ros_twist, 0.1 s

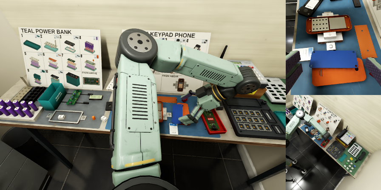R 629 -139 848, 9 64 -76, 99 -13 1, 118. Base. Head 4 45. Camera 237 5 1321, 70 5 -71, 6 -100 0

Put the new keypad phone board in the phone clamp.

twist: {linear: {x: -0.004, y: -0.007, z: -0.014}, angular: {x: 0.06, y: -0.01, z: 0.00}}
gripper: {position: 0.118}
cmd_vel: {linear: {x: 0.000, y: 0.000}, angular: {z: 0.00}}
head: {pan: 0.00, tilt: 0.00}
